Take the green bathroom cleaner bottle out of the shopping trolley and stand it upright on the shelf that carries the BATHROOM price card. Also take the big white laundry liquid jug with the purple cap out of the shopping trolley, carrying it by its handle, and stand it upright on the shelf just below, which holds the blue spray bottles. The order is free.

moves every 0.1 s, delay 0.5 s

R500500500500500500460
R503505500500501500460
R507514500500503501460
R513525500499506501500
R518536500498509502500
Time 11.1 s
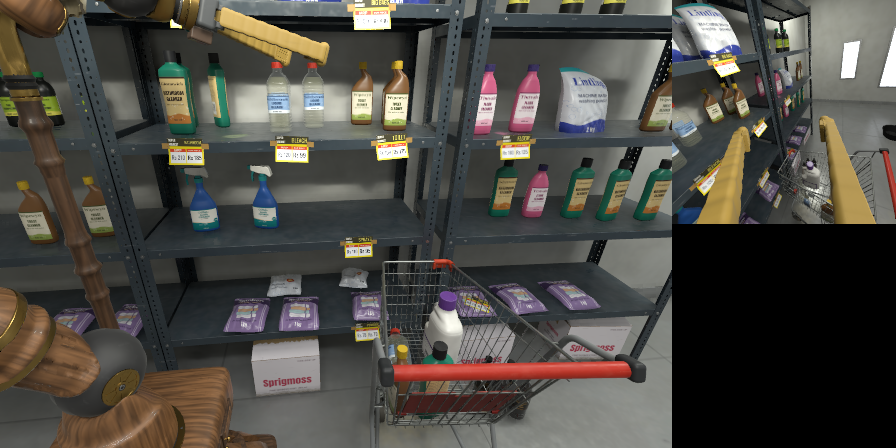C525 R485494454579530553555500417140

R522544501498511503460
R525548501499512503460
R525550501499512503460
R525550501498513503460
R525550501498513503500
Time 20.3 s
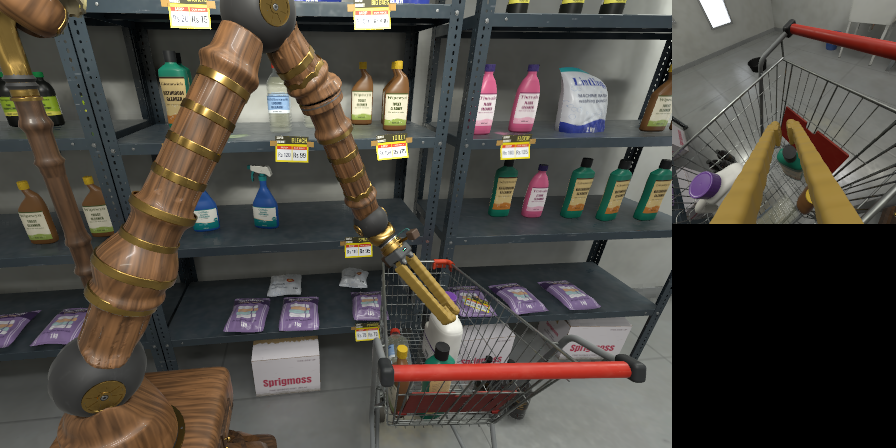C525 R577649430563564457443500418015

R497516501500506500500
R498518501500506500500
R499518501500506500497
R500518499500504500500
R501518498500503500493
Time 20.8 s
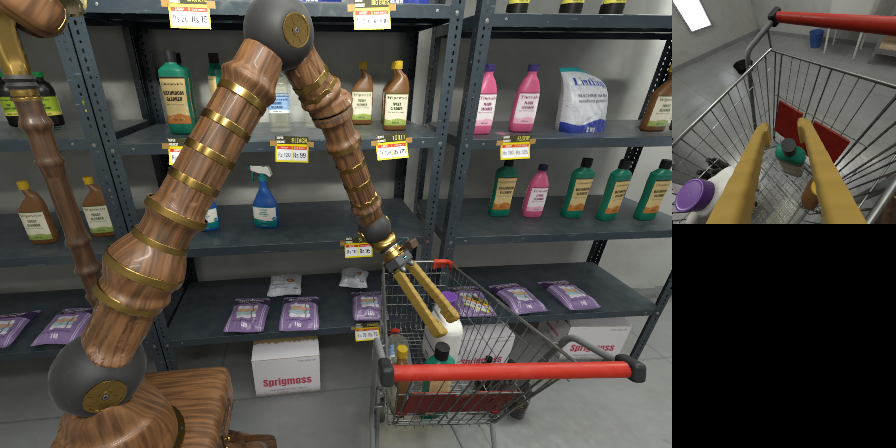C525 R576658431557564449433500426060

R502519498
R502518498500501500496
R502518497
R503518496500500500497
R503516496
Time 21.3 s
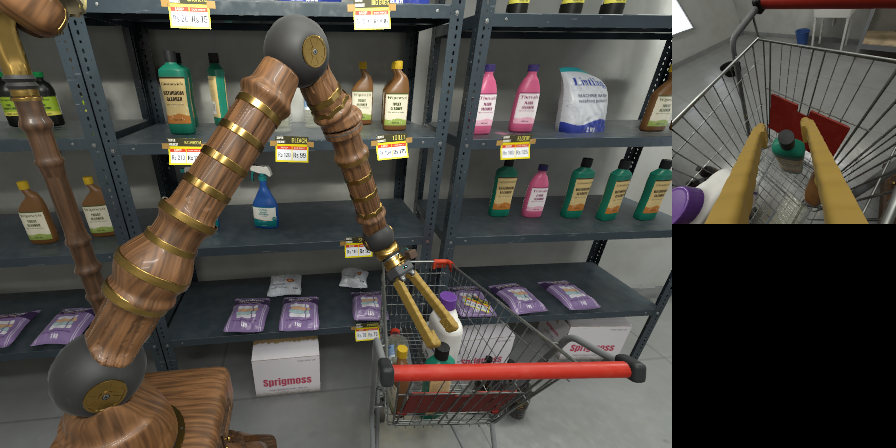C525 R575668431552564443426500433066

R503513497
R501508498
hold
hold
R500499500500500500460
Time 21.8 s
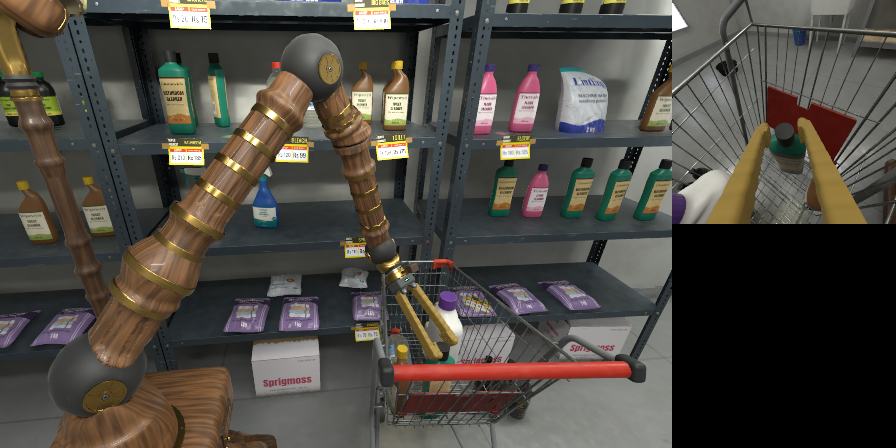C525 R577678429551564442425500434056

R500499500500500500460
R500499500500500500460
hold
R500500500
R500500500500500500460
R500500500500500500460
R500500500500500500490
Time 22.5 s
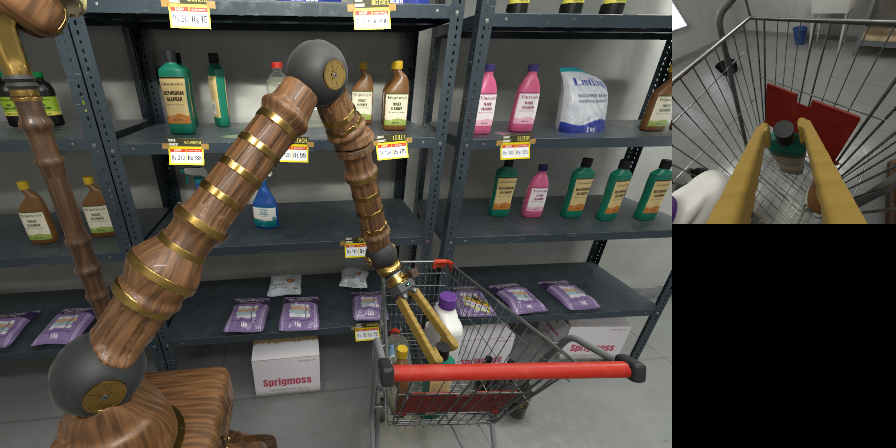C525 R577681429551564442425500434056

R500500500500500500490
R500500500500500500490
hold
hold
hold
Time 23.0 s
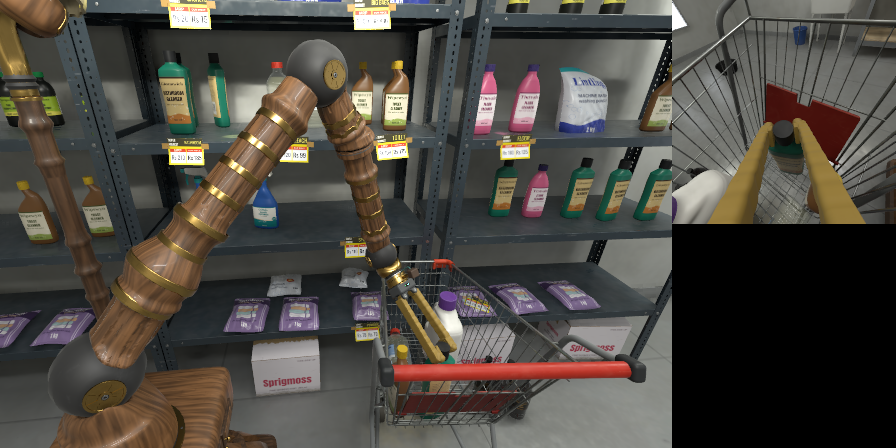C525 R577681429551564442425500434037

hold
R501490500500497500500
R502478500500494500500
R502463500500491500500
R501452501500488500500
R501444501500486500500
R502442501500486500500
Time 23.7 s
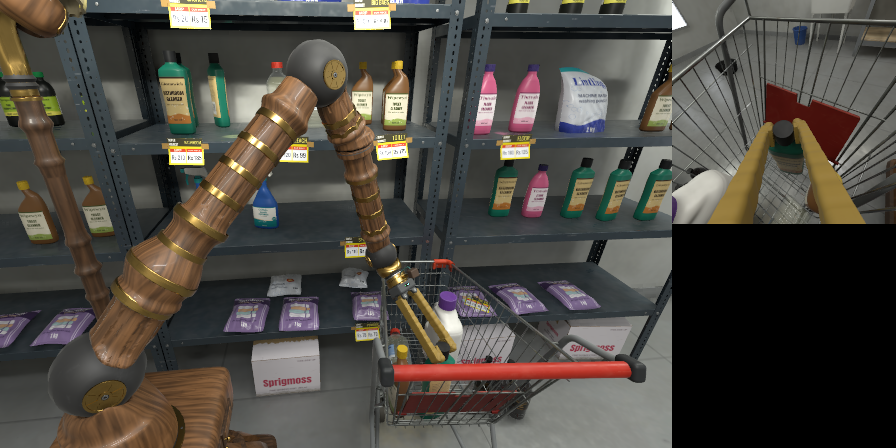C525 R577681429551564442425500434036

R502441501500485500500
R502442501500485500500
R502442500500485499500
R502442500500485499500
R502442501501484499500
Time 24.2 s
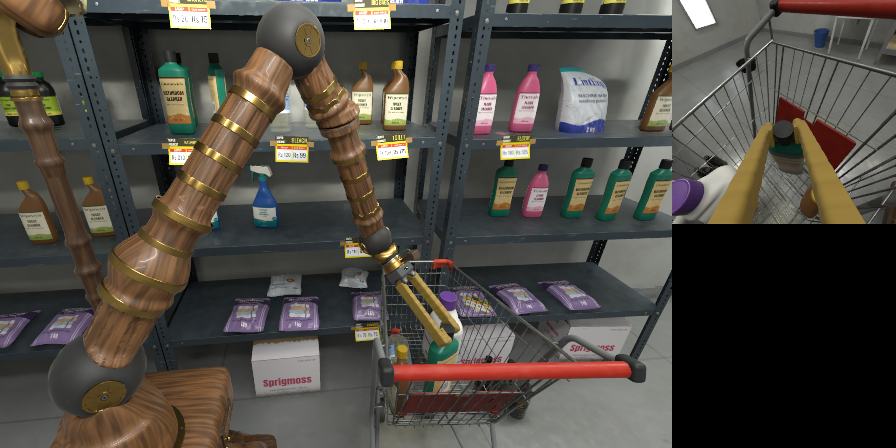C525 R578661429561564453439500421036

R502442501501484498500
R501442501501483497500
R501442501502483497500
R500441501502483496500
R498441502502483496500
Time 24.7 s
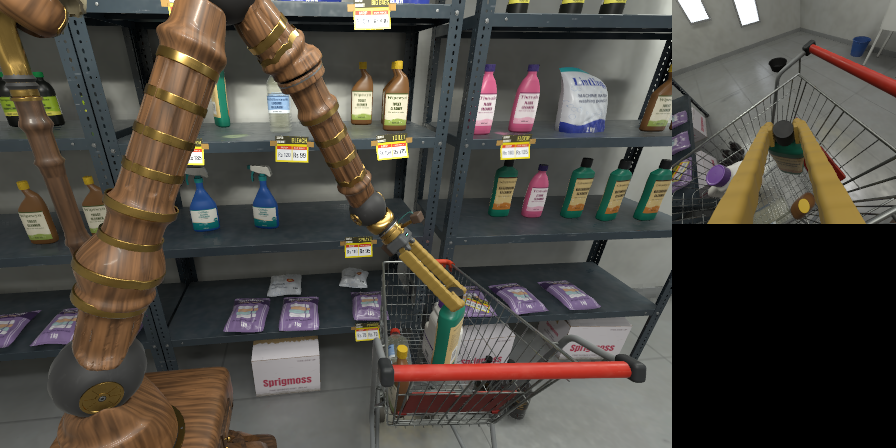C525 R580631429572564472464500407036

R495442505501483496500
R491443507501483496500
R487443510501483497500
R483444512501483497500
R479447515500483498500
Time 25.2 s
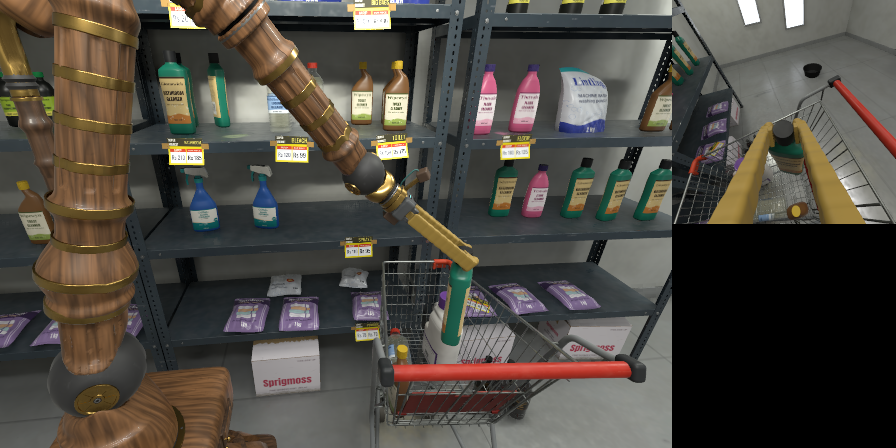C525 R581600430579562498495503400036

R474449517499483498500
R470451520499484500500
R466454522498485501500
R463459524498486501500
R460463526499486501500
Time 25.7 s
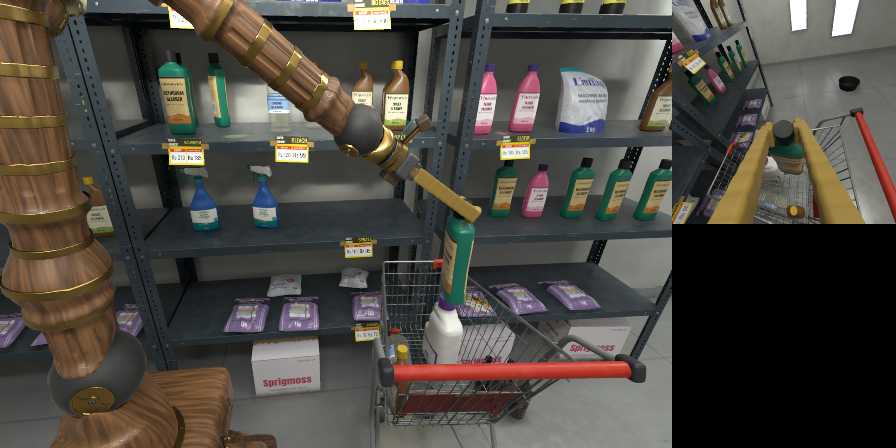C525 R575571434578557524527504404036

R458467528499486501500
R457471528499486502500
R456473529499486502500
R455475529499487502500
R455476529499487501500
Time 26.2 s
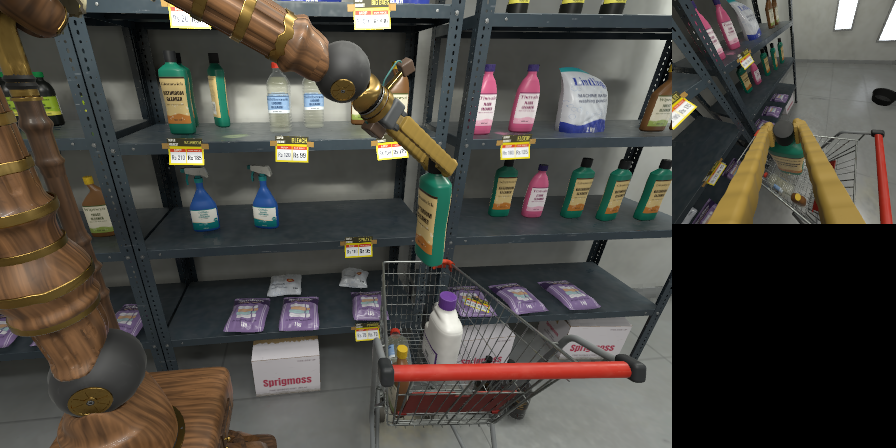C525 R559548444568559543553501415036

R455476529500487501500
R455477529501487501500
R455477529501486501500
R455476529500486501500
R455476529500487501500
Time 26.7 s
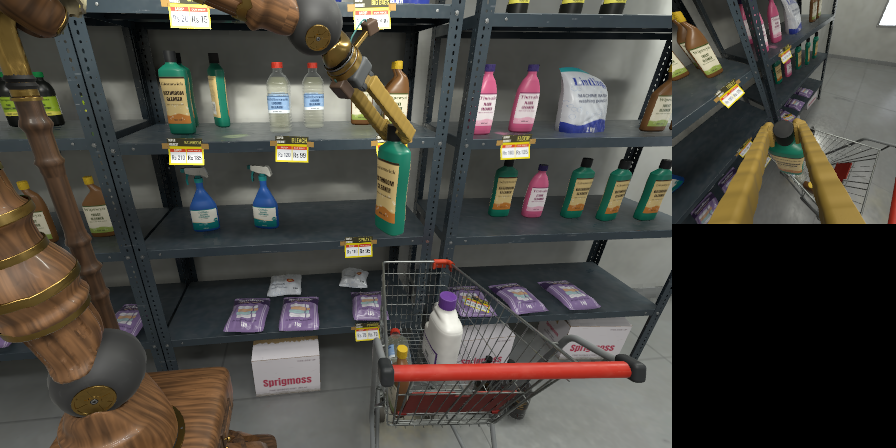C525 R535533459554563555571500430036

R455476529501487500500
R454475530502486500500
R454477530501486501500
R455477529501486501500
R455476529502486501500
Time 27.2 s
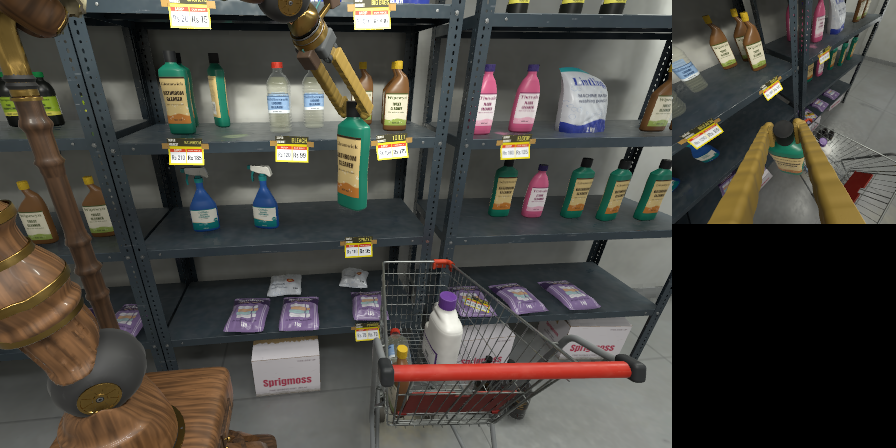C525 R511522474540565565585499448036

R455476529502486501500
R454476530501486501500
R454477530501486501500
R455476529502486501500
R455476529502485501500
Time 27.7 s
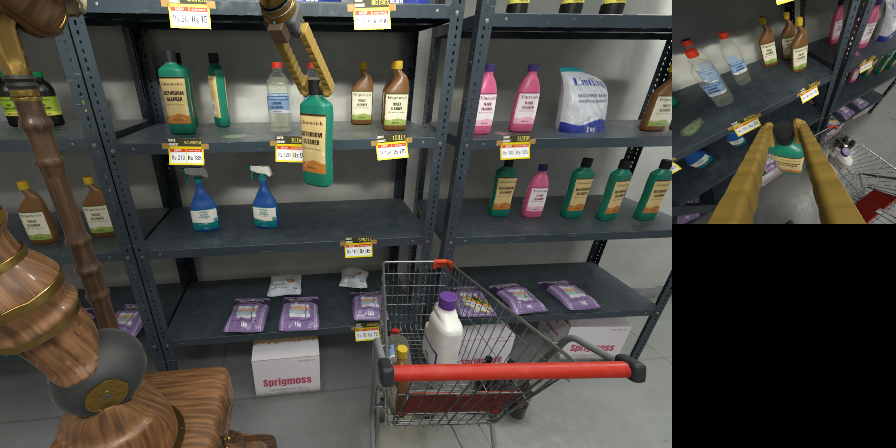C525 R486510488525565572595499469036

R454477529501485501500
R455476529501486501500
R457477528502487501500
R462480525502488501500
R471485519501491501500
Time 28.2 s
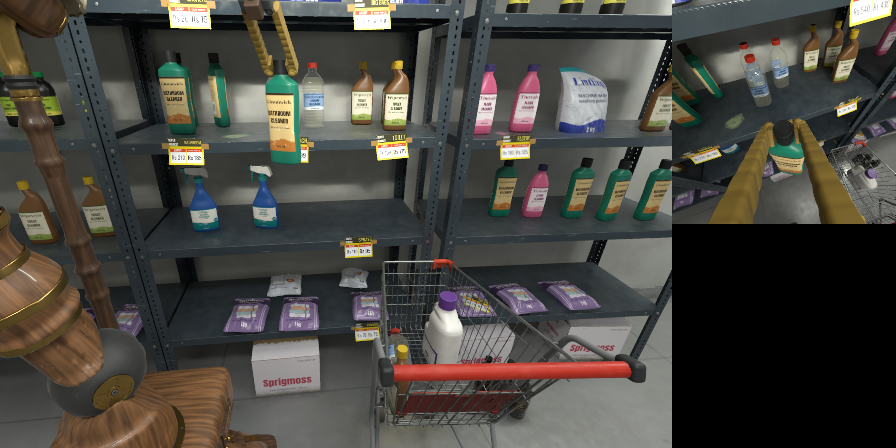C525 R462498503507565576600499491036

R480488513501494501500
R490493508501496501500
hold
hold
hold
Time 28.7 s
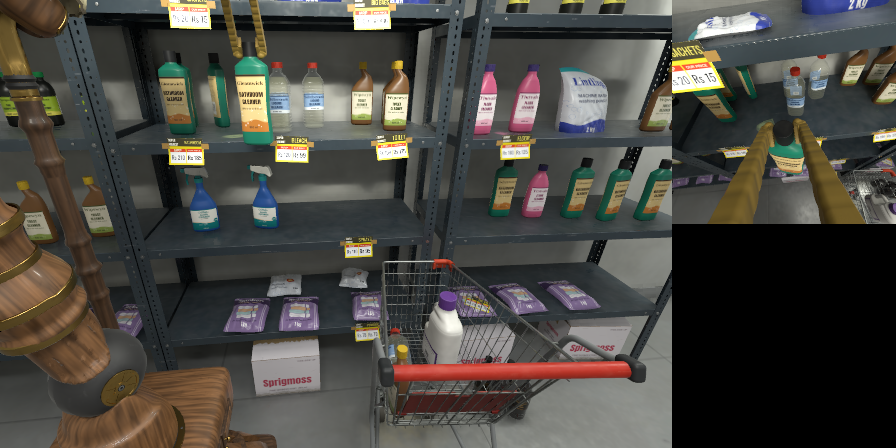C525 R439488517490565575599499514036

hold
hold
hold
R500499500
hold
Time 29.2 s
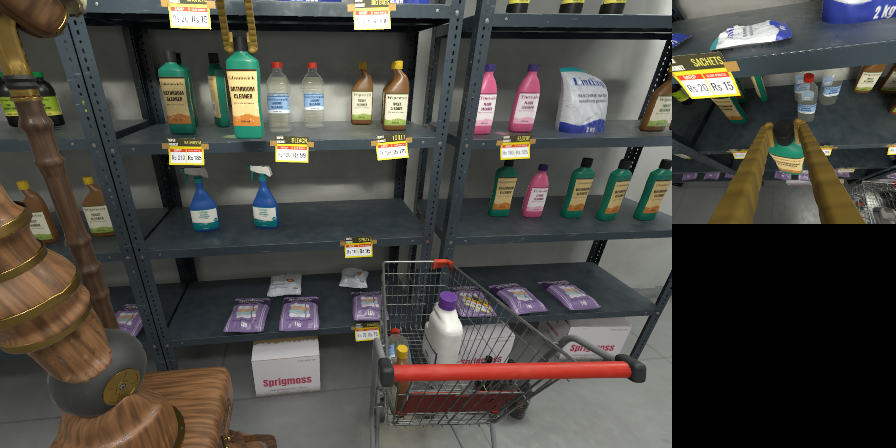C525 R434485521485564575598500520036

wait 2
R498498508
R496499519
R493500532
R491500539
R491501542
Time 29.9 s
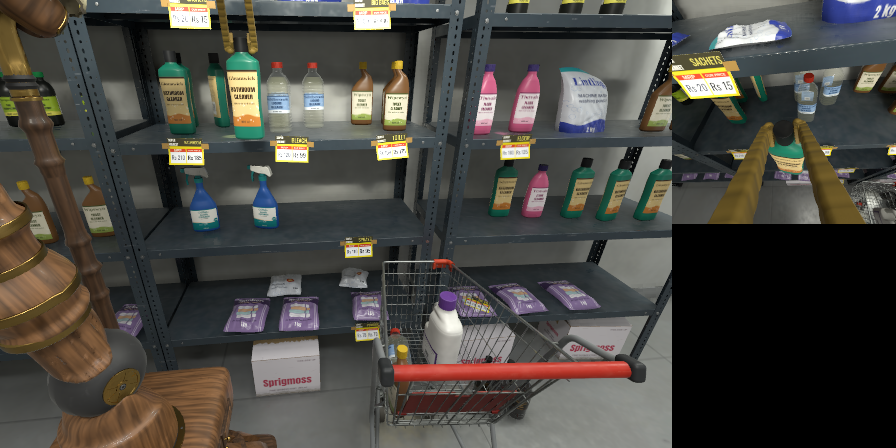C525 R434485521485564575598500520036

R492501539
R493502534
R494503528
R496503521
R497505514
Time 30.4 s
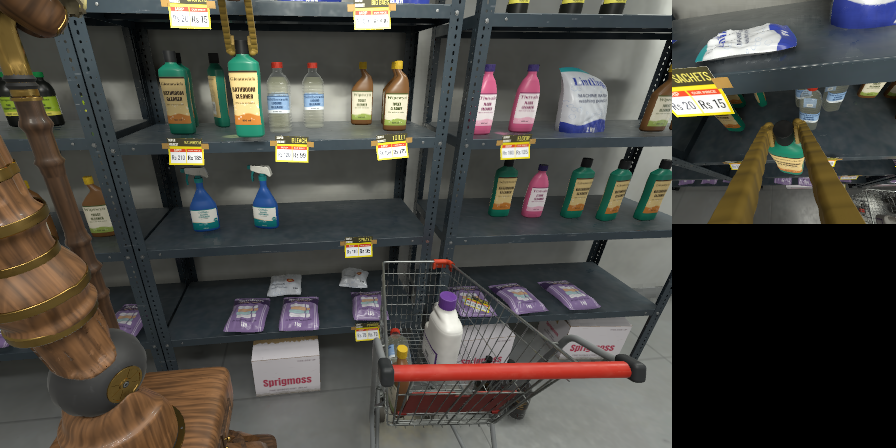C525 R430486536485565574598500520036

R498506507
R499506503
R500503501
hold
hold
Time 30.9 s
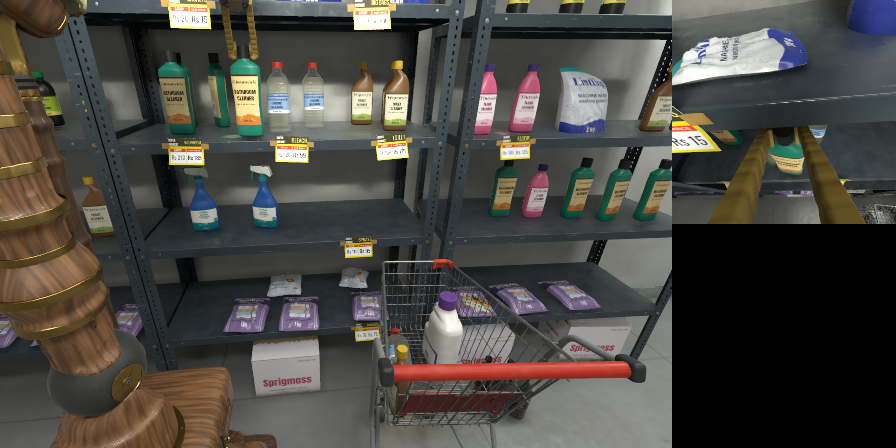C525 R427489552485564575598500520036

R500498499
hold
hold
hold
hold
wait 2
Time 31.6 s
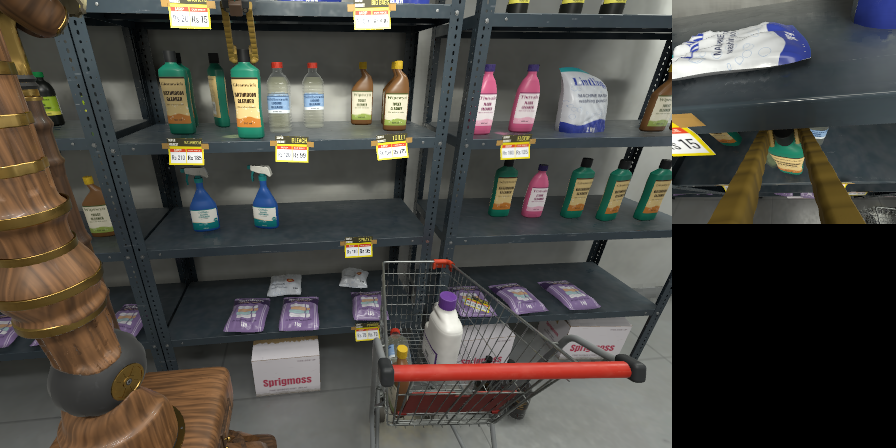C525 R427491554485564575598500520036

hold
R500500500500500500523
hold
hold
hold
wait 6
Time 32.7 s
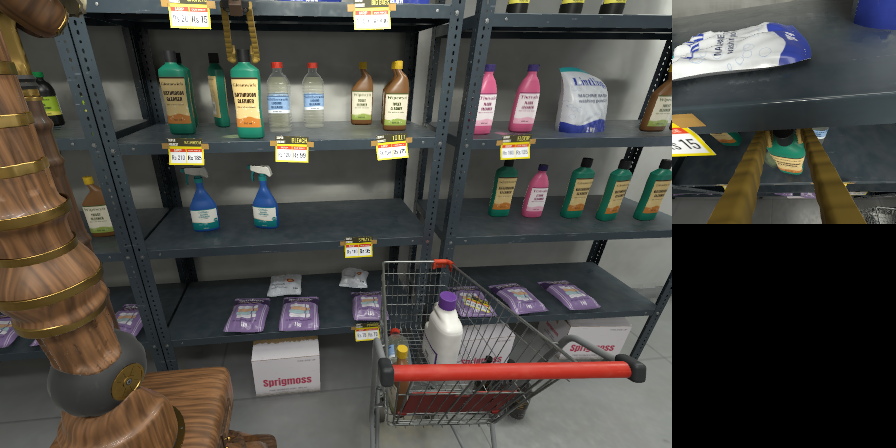C525 R427491554485564575598500520051

R502499491
R504498481
R506495470
R508494461500501500472
R511493453500503500500
R512495450499505500500
R517505452498507500500
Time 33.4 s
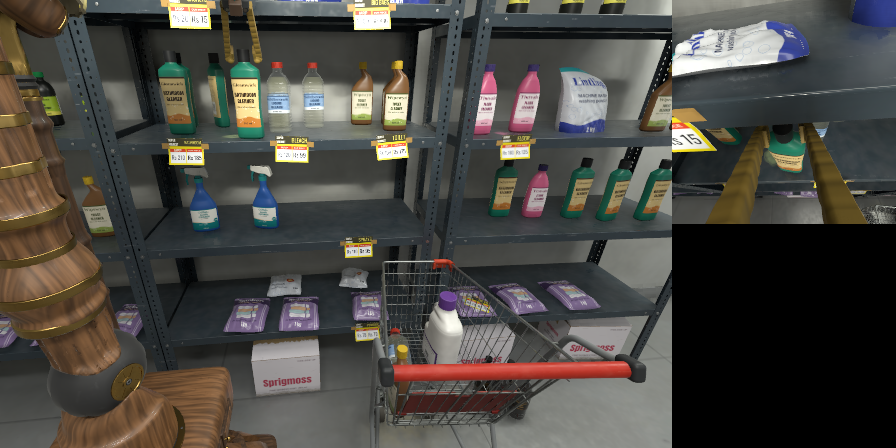C525 R427491551485564575598500520060

R524517458497509499500
R530529469497509499500
R533538481497509500500
R534543489497510500500
R534545493497510499500
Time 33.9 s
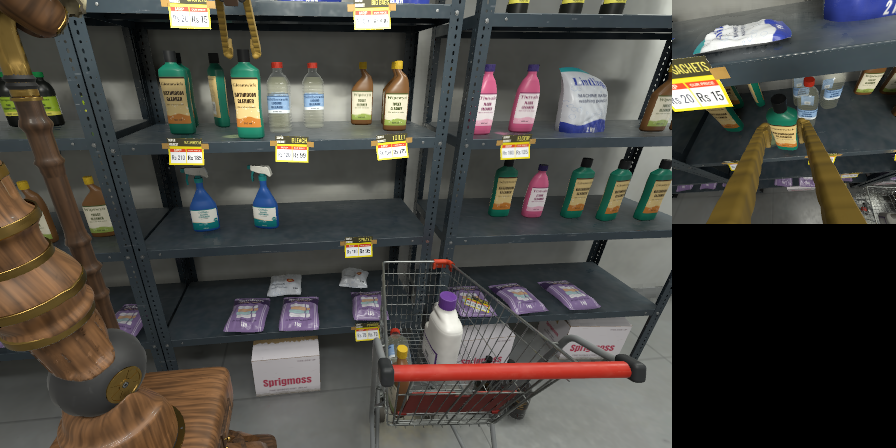C525 R433488528488563576599501515049

R535545495497510499500
R534545496497510500500
R534545496497510499500
R534545496498510499500
R534544496498510499500
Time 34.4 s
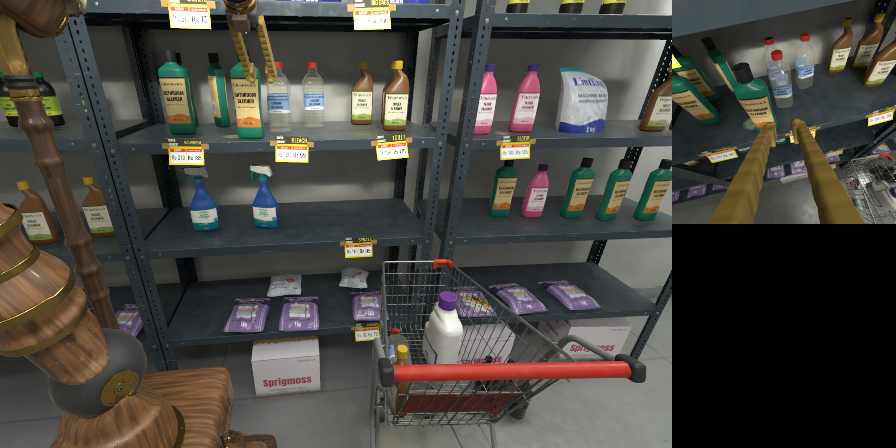C525 R449507515500566575600501499032

R534544495498510499500
R533544495498510499500
R533545496498510500500
R534544496498510500500
R534544495498510500500
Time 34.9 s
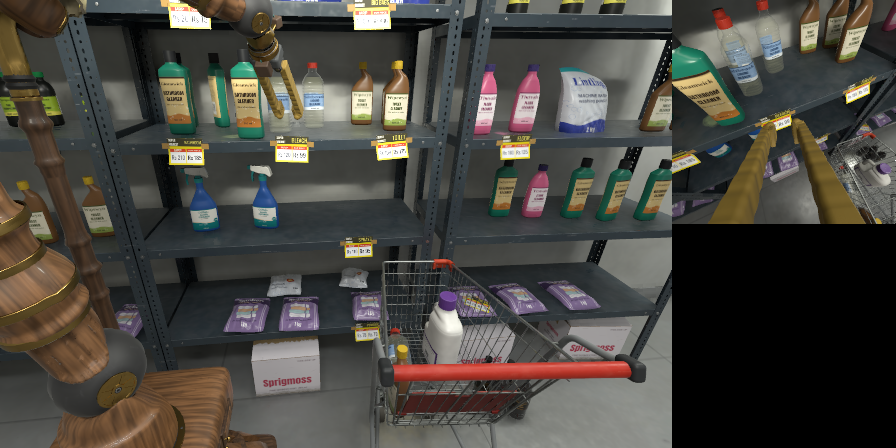C525 R468531513512568572598501482032

R533544495498510500500
R533544495498509500500
R533545495497509500500
R534545495497510500500
R534545495498510500500
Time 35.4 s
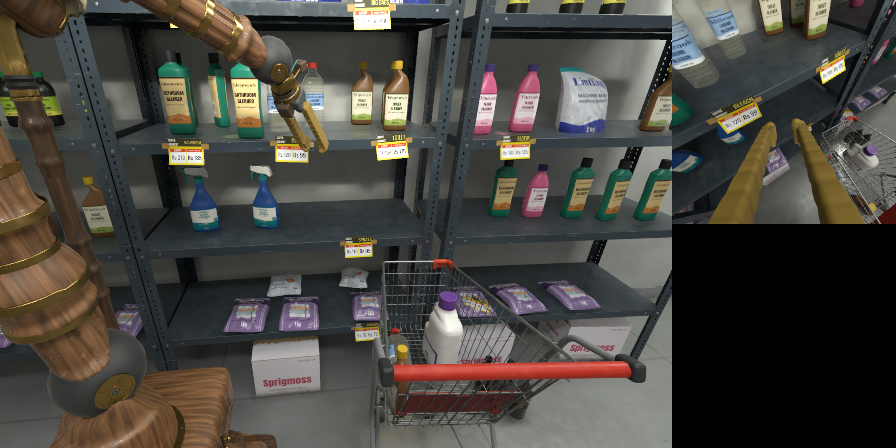C525 R486555511524570567594501465032

R533544494498510500500
R533544494498510500500
R533545495498510500500
R534545495498509500500
R534545494499509500500
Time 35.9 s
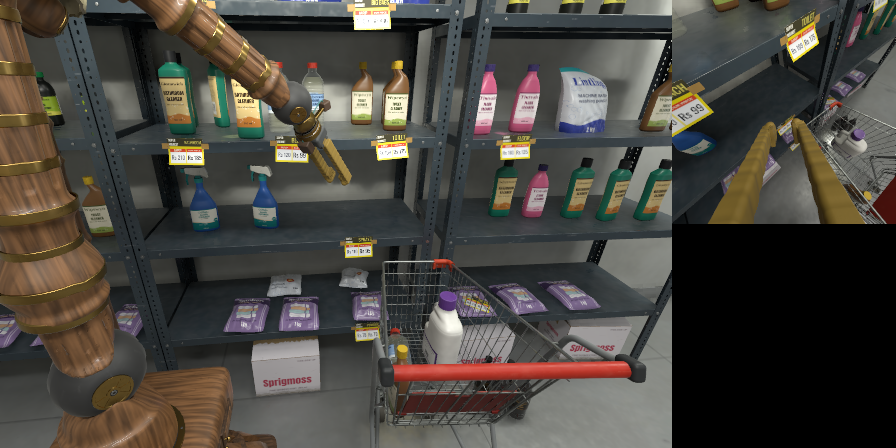C525 R504580508534572560586501450032

R534546493499510501500
R534546493498510501500
R534546494498509500500
R534546494499509500500
R534546494499510500500
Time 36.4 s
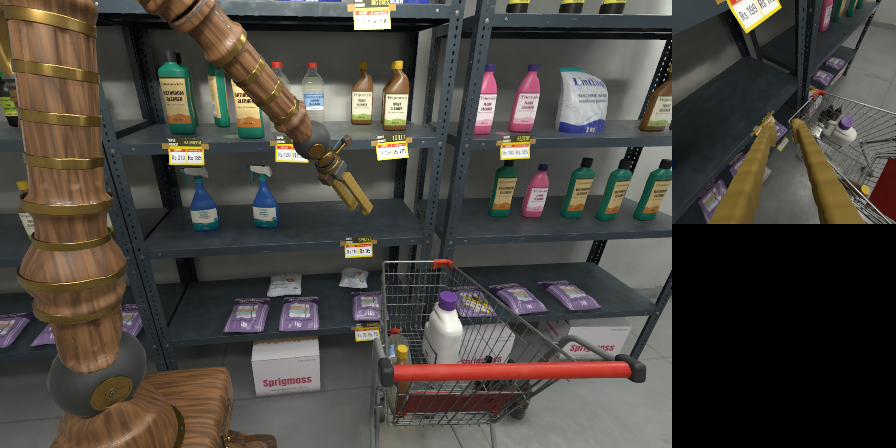C525 R522604506543575551577500436032

R533545494499510500500
R532545494499509501500
R533544495499509501500
R532545495499510500500
R530546496499511500500
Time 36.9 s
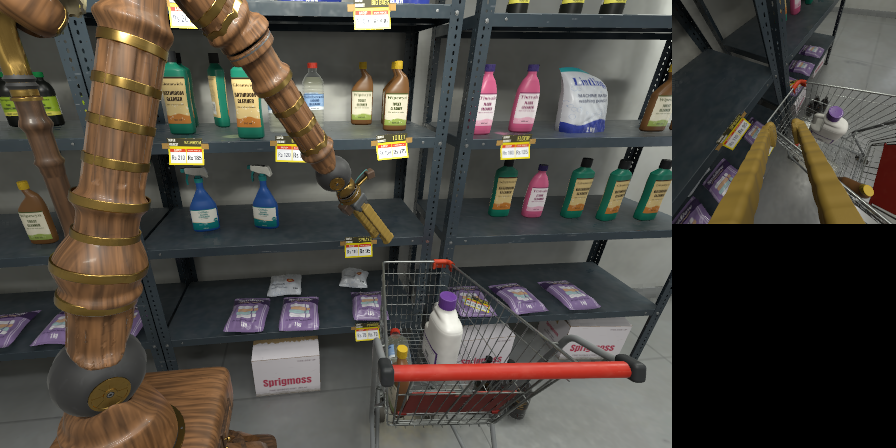C525 R541628503549577541564500423032

R530546497499512501500
R529546498499512501500
R527547498500513501500
R526547498500514501500
R523544500499514501500
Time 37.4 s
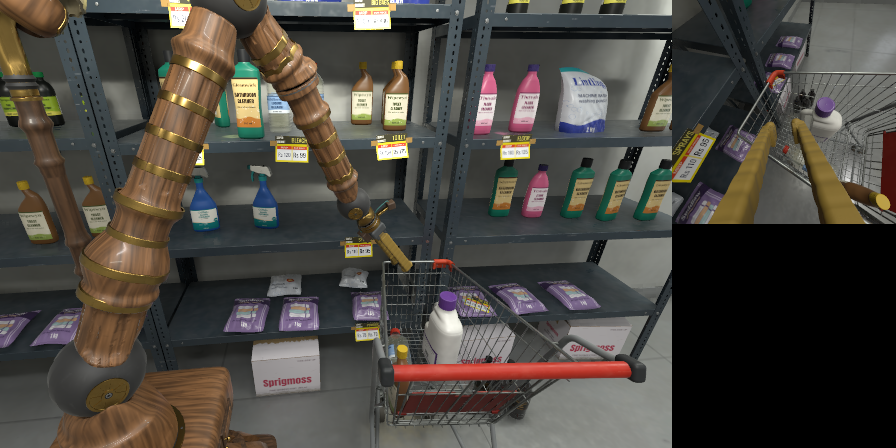C525 R559653500554579531550500413032

R519540501499513502500
R513531501500511501500
R508521500500507500500
R504509501500503500500
R501502500500501500500
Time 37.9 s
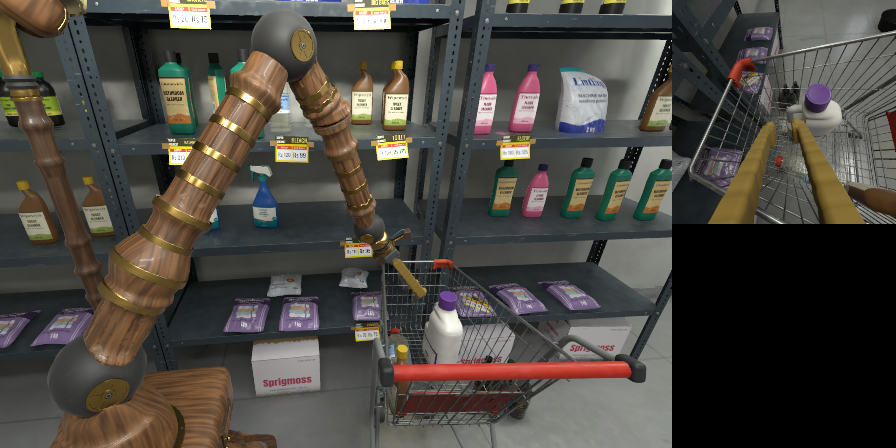C525 R574679499557581516527500404032

R500499500
hold
R501500500
R505505501
R509512501
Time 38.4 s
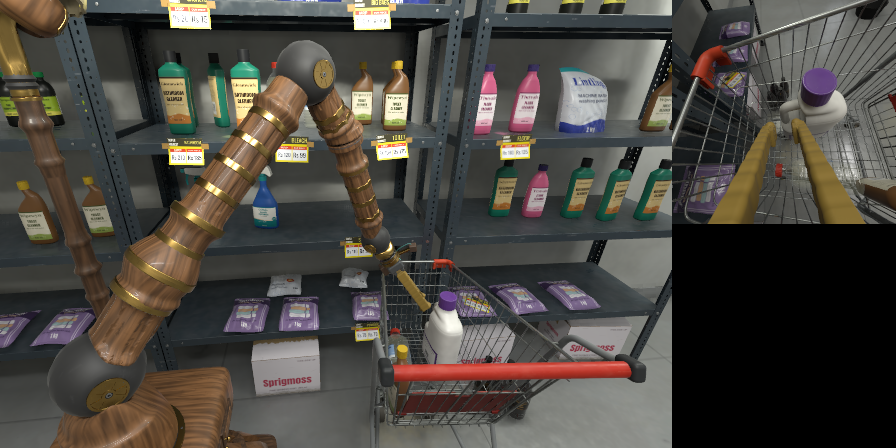C525 R580691500557582508513500401032

R513517502
R515519502500501500500
R513516502
R510512501
R510509501
R509508501
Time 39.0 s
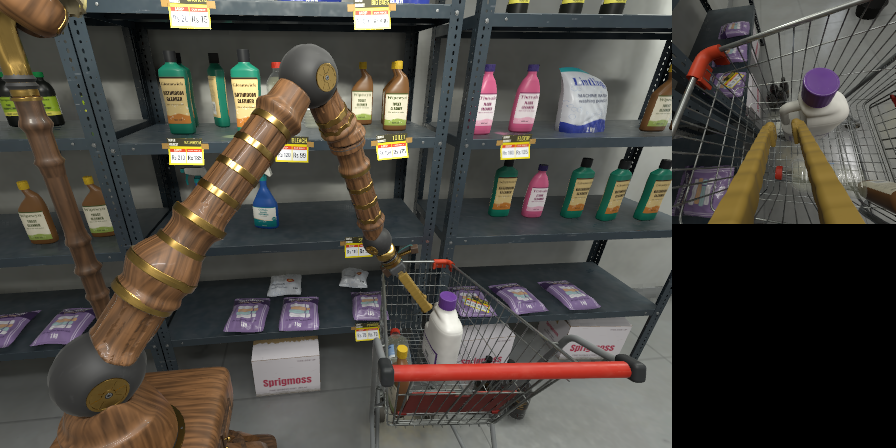C525 R582694500557582508513500401032

R509509501
R509509501
R508508501
R507506501500500500468
R504504500
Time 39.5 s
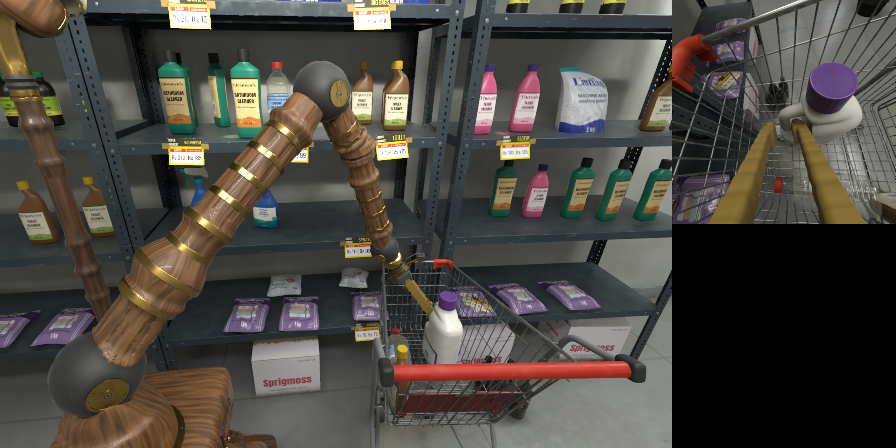C525 R588702501557582507512500401032

R501501498
hold
hold
R501500499
R500500501501499500500
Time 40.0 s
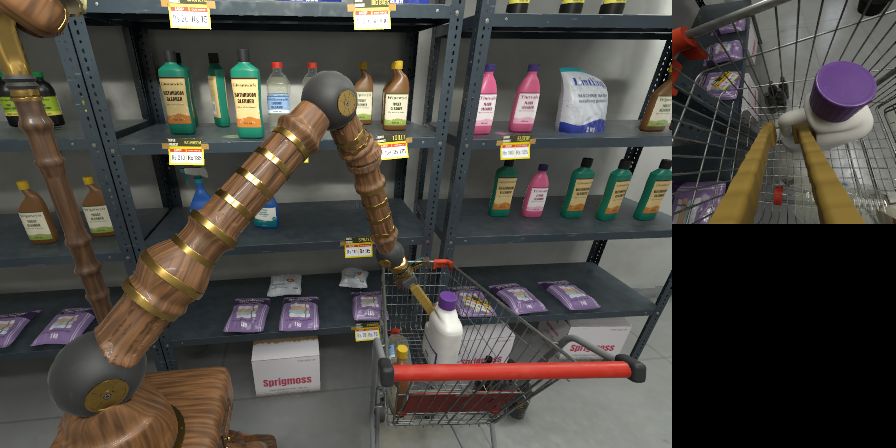C525 R593707501557582507512500401032

hold
hold
hold
hold
R500491501501500498500
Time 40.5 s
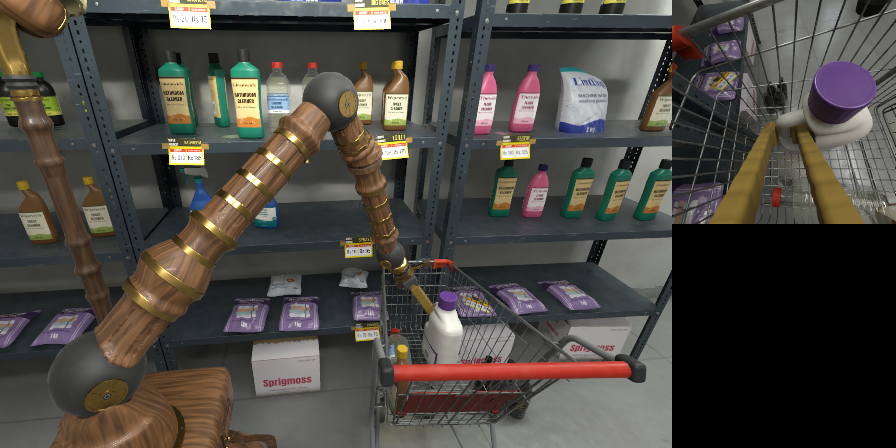C525 R593707500557582506512499401024

R501481501501500496500
R501467501501500494500
R501456501500499492500
R499445498496499490500
R497446498495499490500
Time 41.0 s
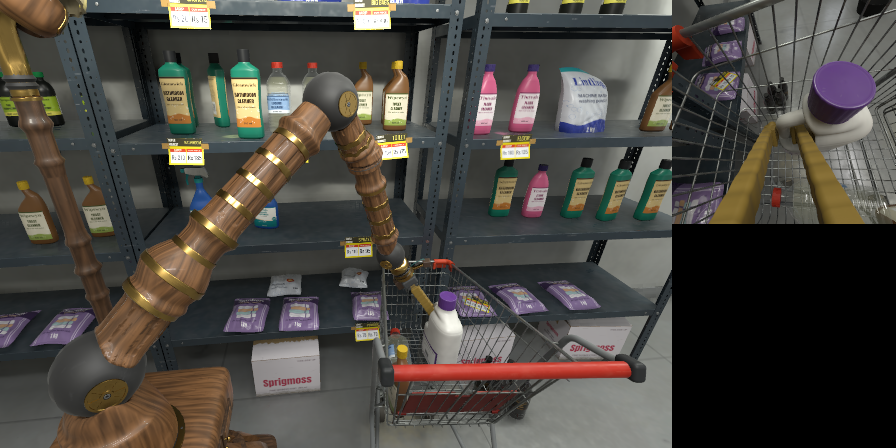C525 R593707501557582507512499401023

R496449500496498492500
R497450500496496494500
R495447499496494496500
R493445498495492497500
R492443499495491497500
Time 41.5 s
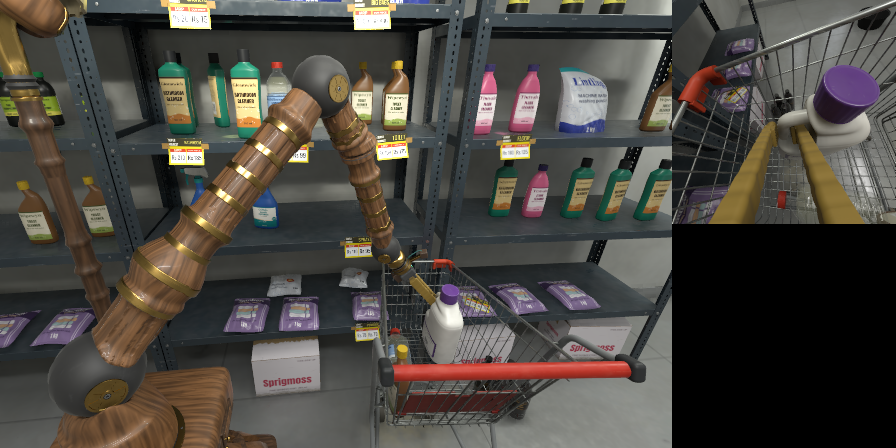C525 R593691501565575512514504401024

R492443499494491497500
R492444500494491498500
R491444500495491498500
R489444500495490497500
R485446499494488497500
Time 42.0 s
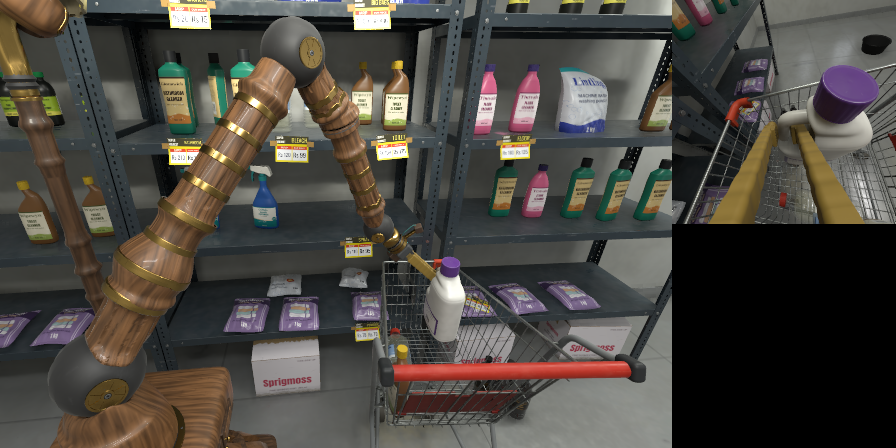C525 R591665501569570518523503403024

R480449501493487497500
R475451503493486497500
R469457505494484497500
R466464505495483497500
R472477503495487497500
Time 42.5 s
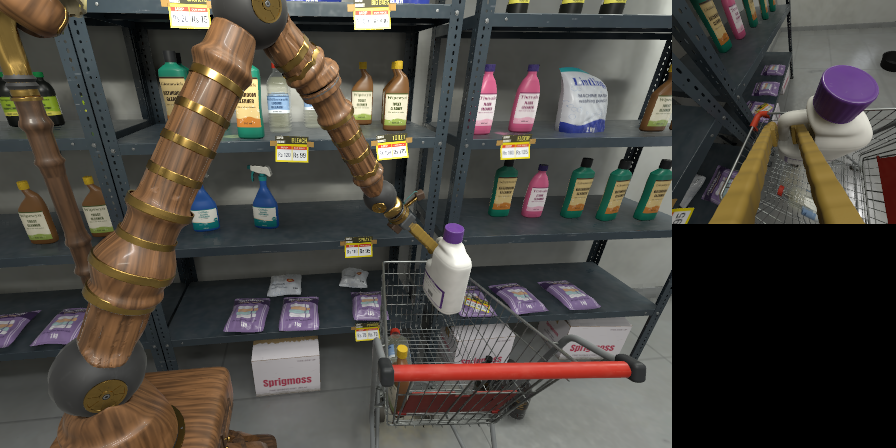C525 R586637502566570528540500408024

R480488501495491497500
R483493500496493497500
R484493499496493496500
R480493500497491496500
R471492502497487496500
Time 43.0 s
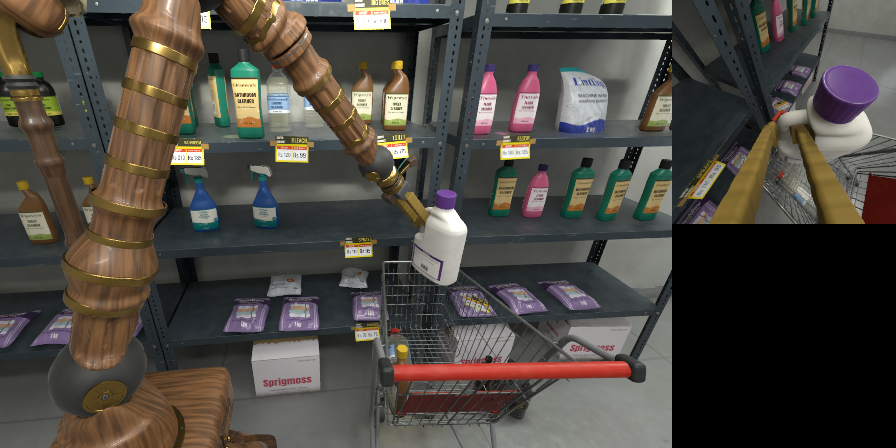C525 R572613504555572542564496423024

R463492504498484495500
R459492506498483494500
R458493507498483494500
R457494508499483494500
R456495508499482494500
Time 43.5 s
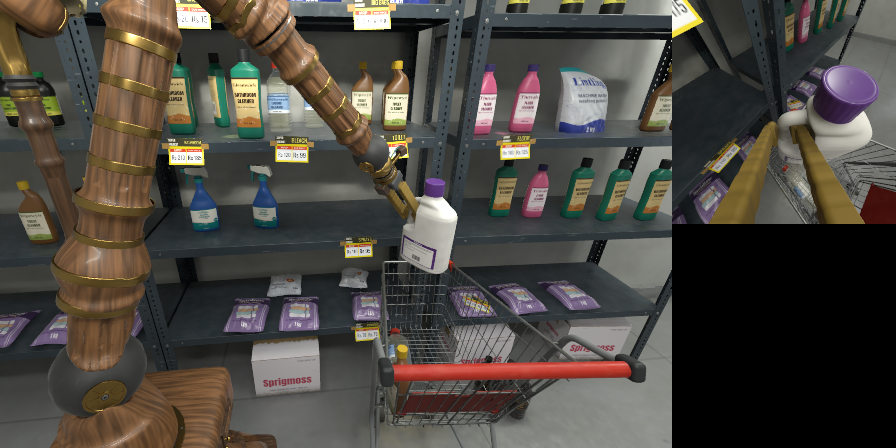C525 R562608507548572550576495435024

R456495509500482494500
R456497509500483493500
R456497509500483493500
R456497508499483494500
R460497507499484495500
